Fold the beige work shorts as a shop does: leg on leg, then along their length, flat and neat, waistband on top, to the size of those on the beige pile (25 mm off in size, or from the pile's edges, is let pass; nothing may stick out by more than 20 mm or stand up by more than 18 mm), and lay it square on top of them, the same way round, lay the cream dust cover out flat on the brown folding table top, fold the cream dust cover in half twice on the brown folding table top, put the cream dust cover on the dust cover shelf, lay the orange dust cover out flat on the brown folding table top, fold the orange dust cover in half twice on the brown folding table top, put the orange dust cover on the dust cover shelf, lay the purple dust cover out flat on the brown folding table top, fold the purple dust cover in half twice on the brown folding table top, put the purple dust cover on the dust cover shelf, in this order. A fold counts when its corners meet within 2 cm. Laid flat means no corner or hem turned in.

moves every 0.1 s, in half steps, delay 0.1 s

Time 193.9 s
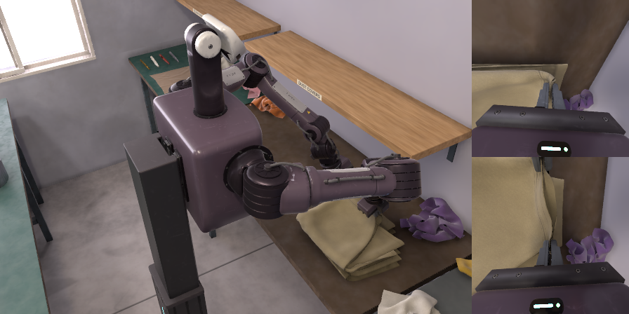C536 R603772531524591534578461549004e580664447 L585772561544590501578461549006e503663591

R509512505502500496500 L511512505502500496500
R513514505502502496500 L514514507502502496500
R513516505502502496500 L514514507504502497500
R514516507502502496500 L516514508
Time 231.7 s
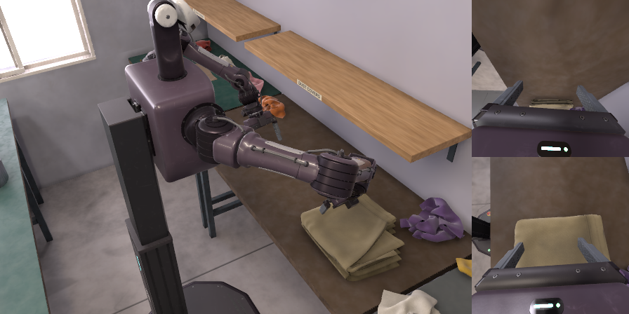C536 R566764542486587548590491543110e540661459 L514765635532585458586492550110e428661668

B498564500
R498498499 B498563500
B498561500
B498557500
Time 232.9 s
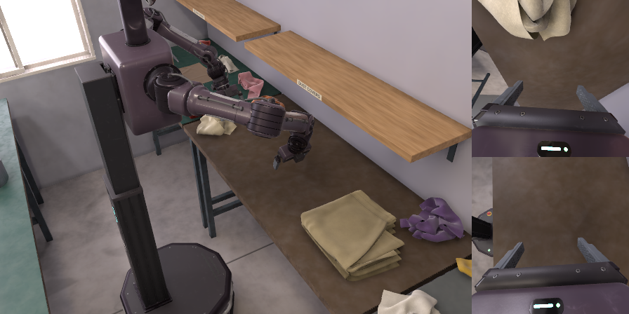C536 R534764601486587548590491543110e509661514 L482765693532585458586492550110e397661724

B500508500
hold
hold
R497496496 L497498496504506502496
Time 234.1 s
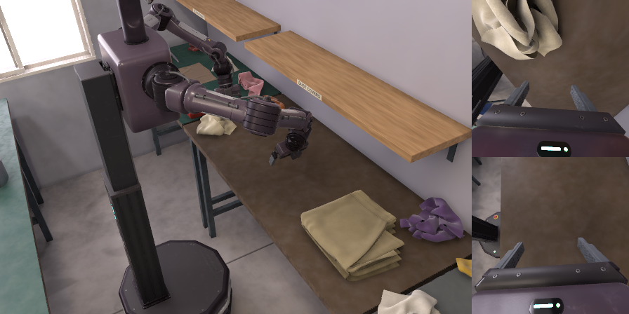C536 R531761601480584550590496544105e507660514 L479768696509592462599495513079e412658723

R494488495502498505488 L495508502512530504492
R492490494503500504500 L495508502510532503500
R490490493503500504496 L495508502510532503492e539506486
R491490491 L493508501511532501500e530510489
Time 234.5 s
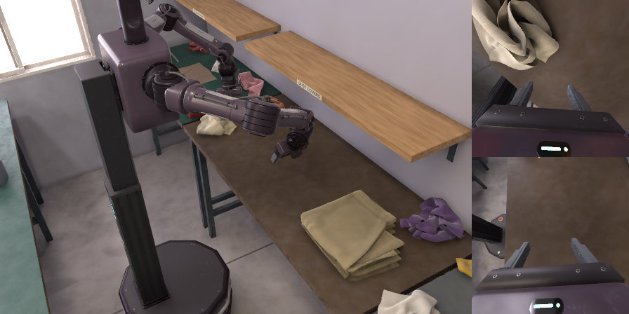C536 R530759600476583551590498545081e506659512 L479770697498595469599498489064e419658721

R491490491501498503500 L492510503511532501495
R490490493502498505500 L492510503509534500500
R490490493503500504496 L494508504507534499496e526506489
R491490491503500504500 L492510503507532499500e521510490
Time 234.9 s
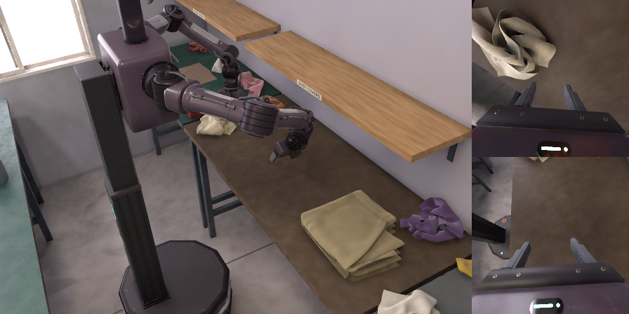C536 R529757598474581552589500545077e505659511 L478772697491597477593500463053e424659718

R488488492 L492512503508532497497e515514492
R490490493504500502500 L492512503508532497500
R490492493504500502500 L492512503508532497496
R488492492504500502500 L492512503508532497500
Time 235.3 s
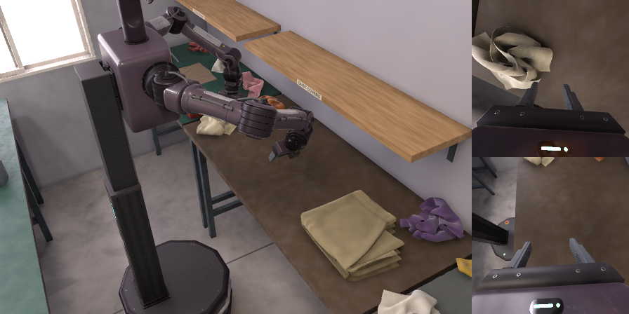C536 R527755596472580554589501545077e504659508 L476775698487598485581502442046e427660717

R490490493504500502493 L493510501506532496497
R490492493504500502500 L494510504507534495500e509506496
R488492492 L494512504505534494495e505512498
R488492492504500500500 L491514504505532496500e501510498
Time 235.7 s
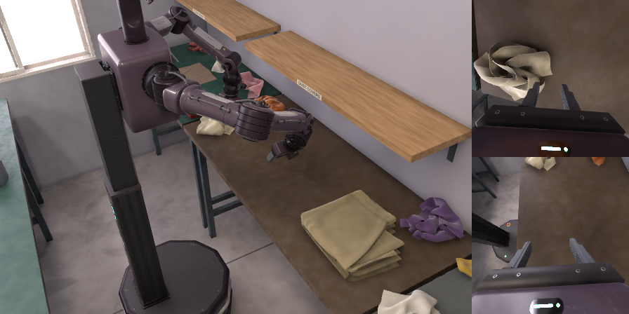C536 R525753595471578556589501545077e502659505 L475778699488599494563503423038e428660716

R489492490 L491512504505530496500e498510499
R490494493502500501500 L493508501503524495500e495510502
R493496496502500501500 L496504500502514496500e495512502
R496498498 L497502501501506498500
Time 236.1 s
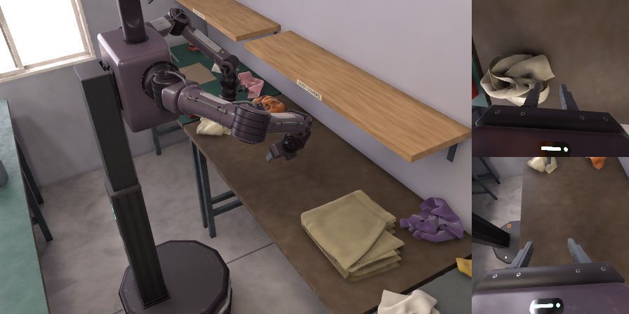C536 R523752593471577557589500545070e500658503 L474780699491600499546504412038e427663717

L497500501500502500500
hold
hold
hold
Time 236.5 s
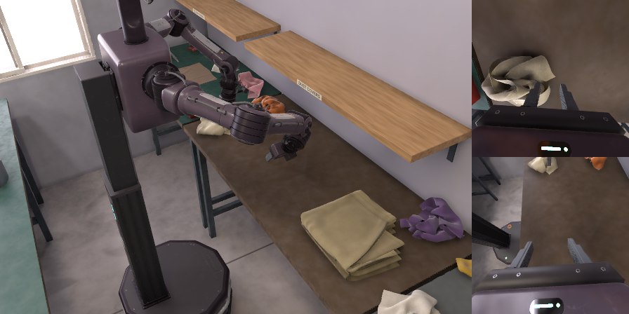C536 R523752593471576558589500545070e500658503 L474781699491600499545504411038e426663717

hold
R496498500 L497498501
R495498502
hold
L497498501
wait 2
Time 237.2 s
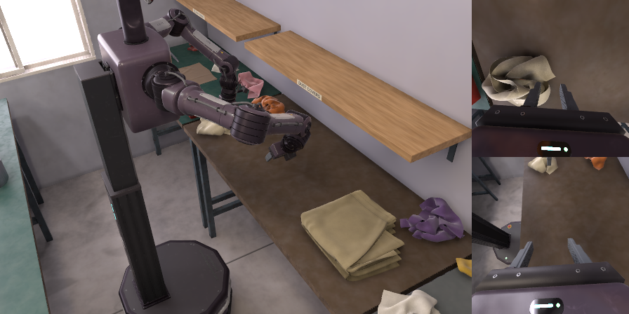C536 R523752593471576558589500545070e500658503 L474780699491600499545504411038e426663717

L498506499
L498512499
L498516499
L500520500
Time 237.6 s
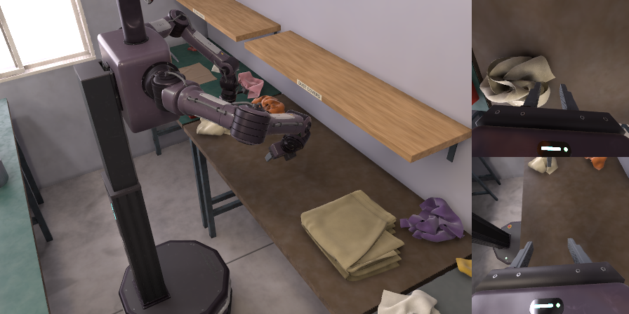C536 R523752593471576558589500545070e500658503 L474783699491600499545504411038e427664716

L500524500
L500524500
L497524501
L497524501
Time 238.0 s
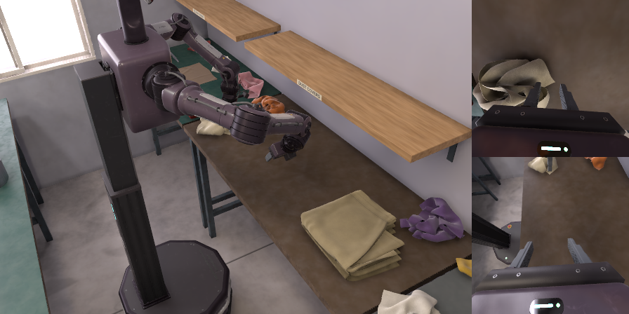C536 R523752593471576557589500545070e500658503 L475788699490600499545504411038e429667715

L498524499
L498522499500500500503
L498516499500500500503
L497510501500500500503
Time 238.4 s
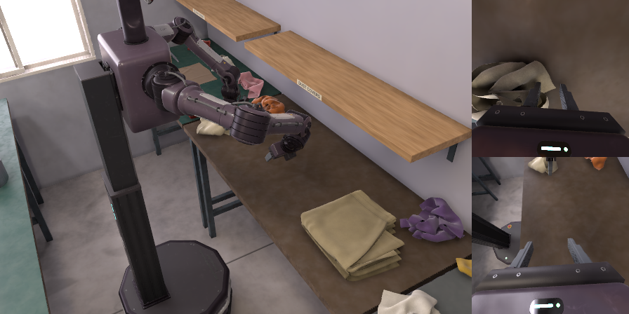C536 R523752593471576558589500545070e500658503 L475793699490600499545504411038e430671713

L497504501501500498503
L497500501501500498495
hold
L497500501500500500491
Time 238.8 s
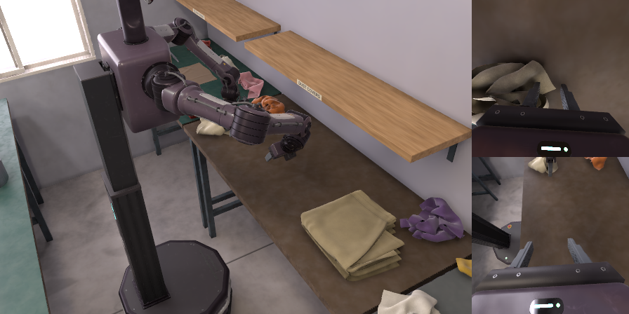C536 R523752593471576558589500545070e500658503 L475794699491600500545504411041e430671713

hold
L497500501500500500495
L496500503
L496500503500500500494
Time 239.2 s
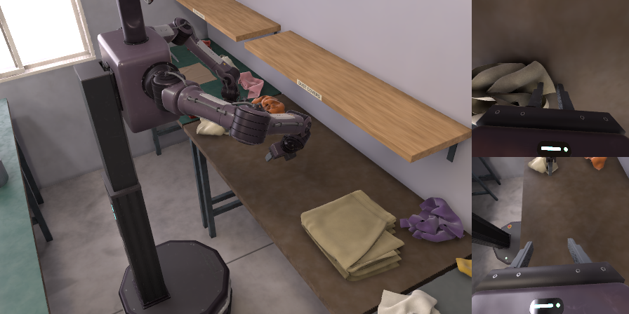C536 R523752593471576558589500545070e500658503 L475794699491600499545504411027e430671713

L495500504
L495502504500500500496
L495502506
L495502506500500500496
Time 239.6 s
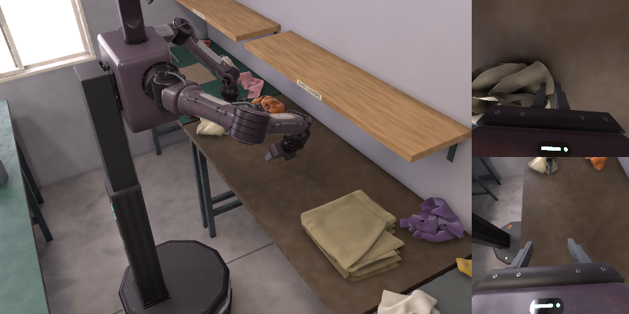C536 R523752593471576558589500545070e500658503 L474794700491600500545504411017e430671714

L495502506
L495502506500500500496
L495502506
L494502504500500500497
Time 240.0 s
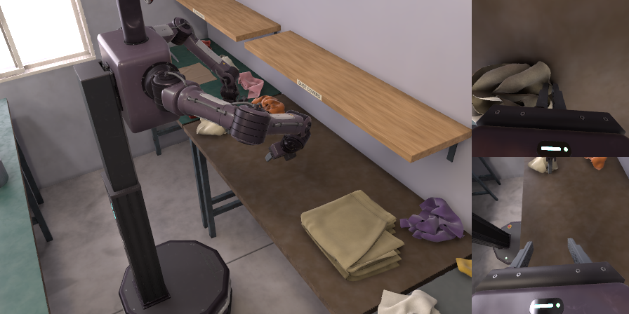C536 R523752593471576558589500545070e500658503 L474794701491600500545504411008e429671714

L493502505
L495502506
L495502506
L495502506
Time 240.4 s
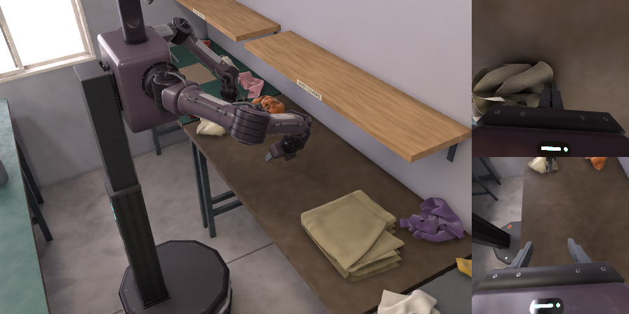C536 R523752593471576558589500545070e500658503 L473794702491600500545504411002e429671714

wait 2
L495502502
hold
L495496502
L495488502
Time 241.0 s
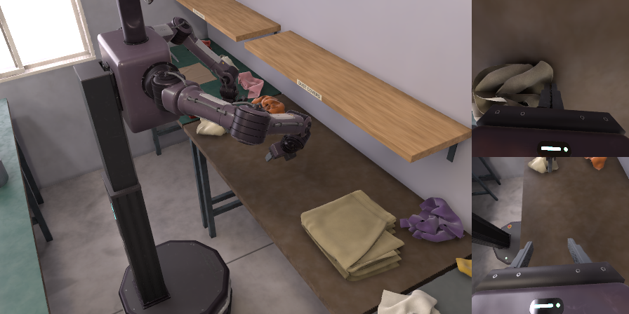C536 R523752593471576558589500545070e500658503 L473794703491600500545504411002e428671715

R497498501 L498480499
L498474499
L499470497498500499500
L500470496
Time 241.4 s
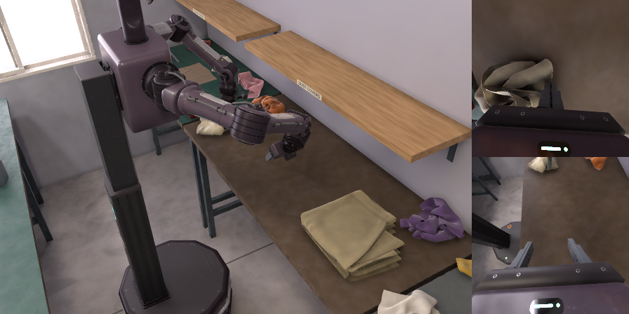C536 R523752593471576558589500545070e500658503 L473789703491600499545503411002e427667716

L500472496
L503472495498500499500
L502472492496500498500
L501472494496498498500
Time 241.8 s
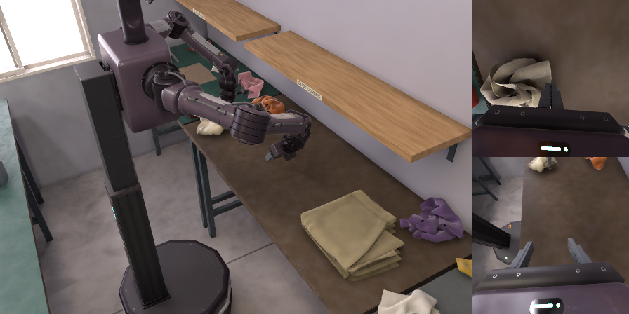C536 R523752593471576558589500545070e500658503 L474782701492600498545502411002e425664718

L501480494
L500488496498500499500
hold
hold
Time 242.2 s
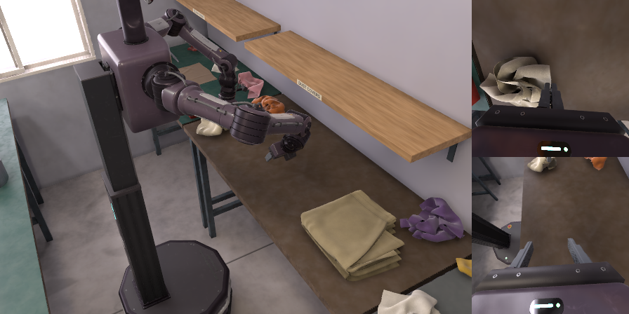C536 R523752593471576558589500545070e500658503 L474779700492600497546500411002e424663718

hold
hold
hold
L505492487499496502500e515494492
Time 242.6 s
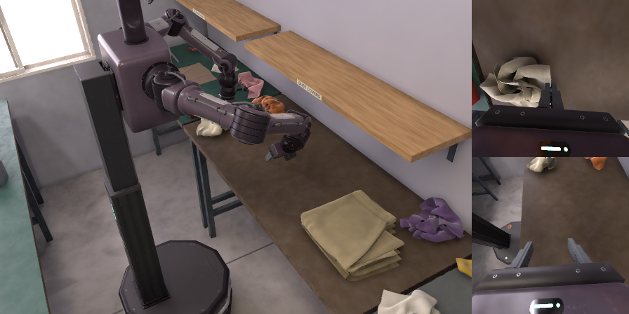C536 R523752593471576557589500545070e500658503 L474780700492600496546500411002e424663718

L513486471499488502500
L524480454499482502500
L527476442498476504500
L529466438498472504500
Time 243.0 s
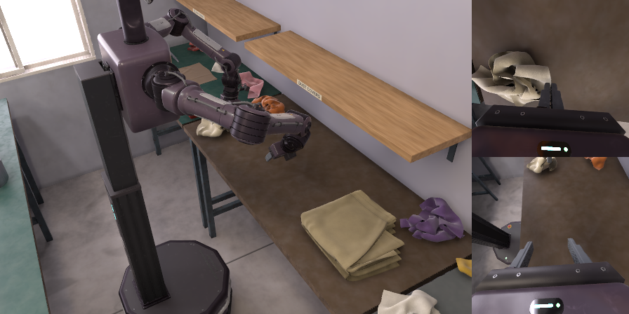C536 R523752593471576557589500545070e500658503 L479775691491599494557500418002e429662716

L527460442496470503500
L525454450496470503500
L523448455496470503500
L519444463494468504500
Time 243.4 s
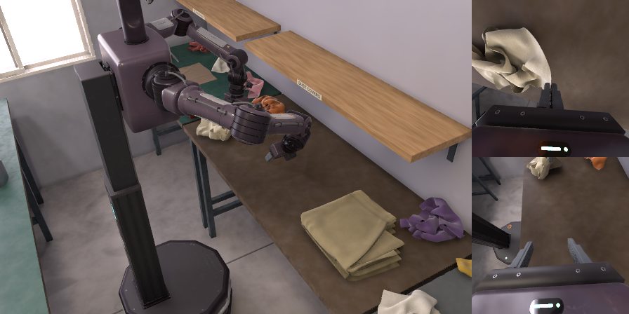C536 R523752593471576558589500545070e500658503 L485766679491599490574500433002e432661714

L516440468494468504500
L515434471494468504500e505478498
L512432472494468504500e504474500
L512430477494470504500e502474501
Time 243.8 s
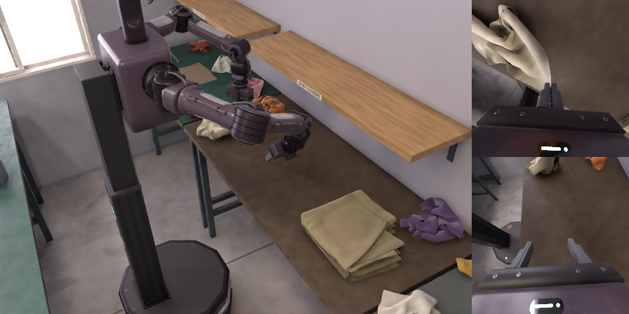C536 R523752593471576558589500545070e500658503 L489751673491598483589500454002e432656714

L511428479492470503500e498464499
L510426480492470503500e499456497
L508426484492472503500e493454501
L505426489493472501500e488458501
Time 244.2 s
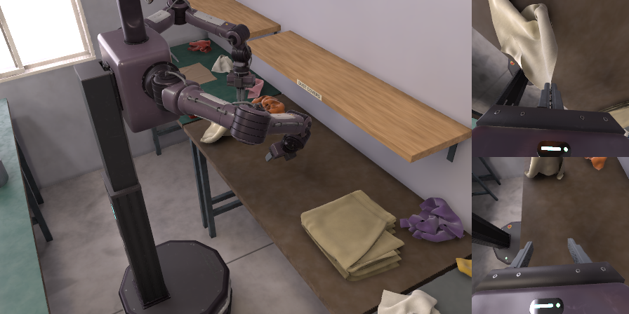C536 R523752593471576558589500545070e500658503 L492735668494597476597500475002e431647714

L502424492495472502500e483458503
L503420495493474501500e484460501
L504424497493474501500e482462500
L504424497493474501500e480460499
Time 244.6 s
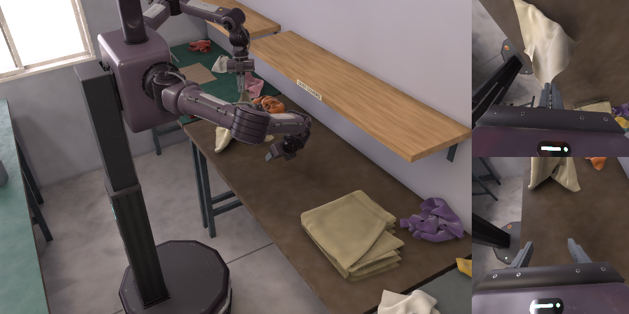C536 R523752593471576558589500545070e500658503 L494718667499596471600500496002e425638715

L504424497493474501500e482468500
L504424497493476501500e482472500
L504424497494476499500e479466496
L504424497494476499500e479468496
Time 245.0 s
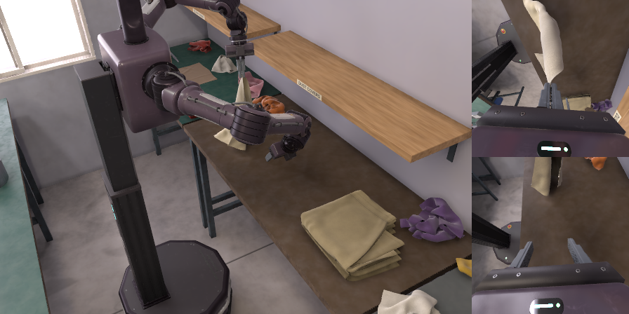C536 R523752593471576557589500545070e500659503 L495701666506594466599500516002e420630715

L501424498494476499500e481474497
L502424501494476499500e480468494
L504422502494478499500e481466493
L504424502495478497500e482470491
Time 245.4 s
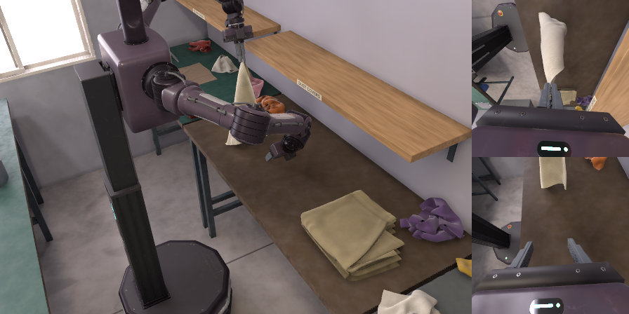C536 R523752593471576558589500545070e500658503 L496684666513592464594500534002e415623715

L504428502495480497500e481468488
L501444503495486497500e485474490
L499466502496490498500
L499486502
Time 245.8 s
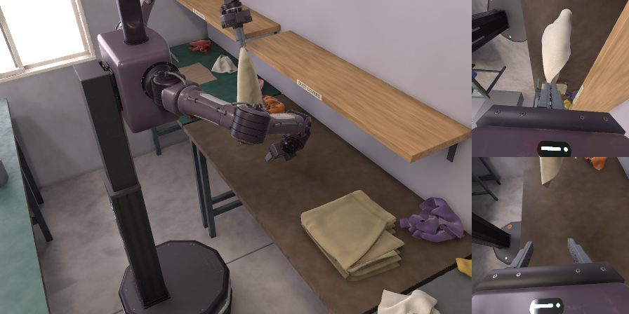C536 R523752593471576558589500545070e500658503 L497672666519591462589500545002e410618713

hold
hold
hold
L496498500
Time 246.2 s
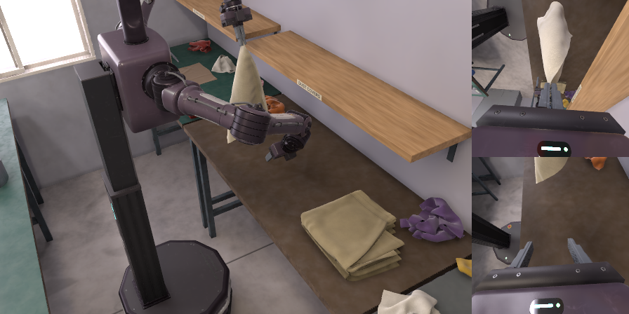C536 R523752593471576558589500545070e500658503 L498672666519591462589500545002e411618713

hold
hold
L495498502
hold
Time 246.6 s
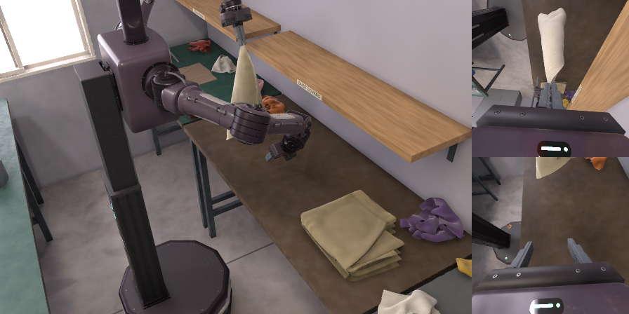C536 R523752593471576558589500545070e500658503 L497672666519591462589500545002e410618713

hold
hold
hold
hold
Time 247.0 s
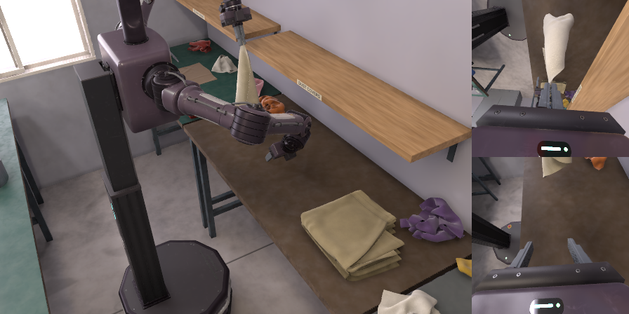C536 R523752593471576558589500545070e500658503 L497672667519591462589500545002e410618713

hold
hold
hold
hold
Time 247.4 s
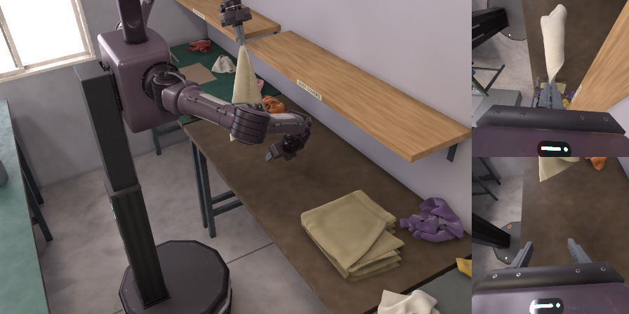C536 R523752593471576558589500545070e500658503 L497672667519591462589500545002e410618713

hold
hold
hold
hold
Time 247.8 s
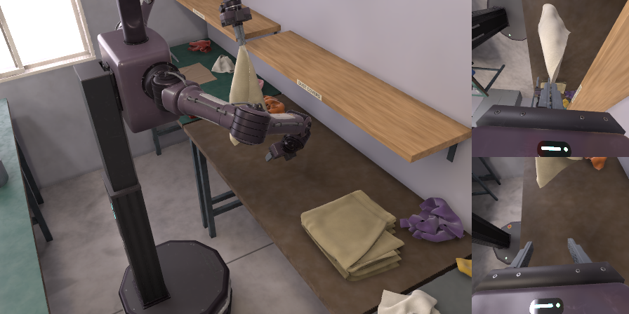C536 R523752593471576558589500545070e500658503 L497672667519591462589500545002e410618713

hold
hold
hold
hold
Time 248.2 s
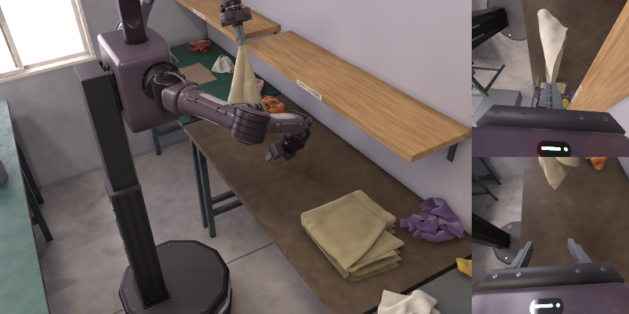C536 R523752593471576558589500545070e500658503 L497672667519591462589500545002e410618713

hold
hold
hold
hold
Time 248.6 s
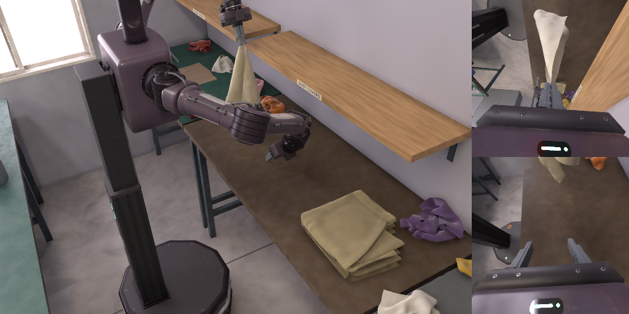C536 R523752593471576558589500545070e500658503 L497672667519591462589500545002e410618713

hold
hold
hold
hold
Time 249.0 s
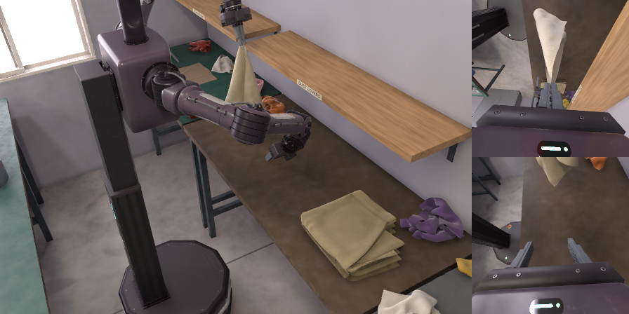C536 R523752593471576558589500545070e500658503 L497672667519591462589500545002e410618713

hold
hold
hold
hold
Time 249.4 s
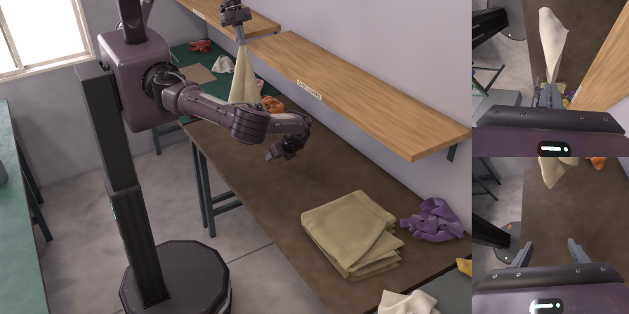C536 R523752593471576558589500545070e500658503 L497672667519591462589500545002e410618713

hold
hold
hold
hold
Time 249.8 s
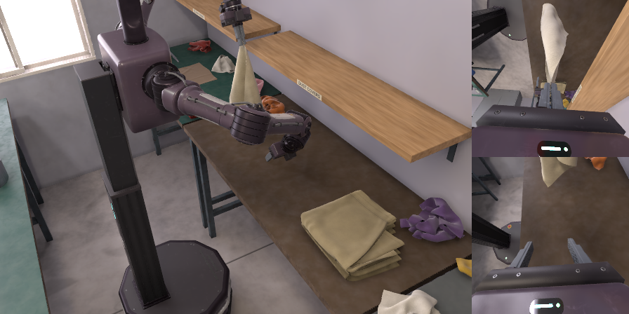C536 R523752593471576558589500545070e500658503 L497672667519591462589500545002e410618713

hold
hold
hold
hold
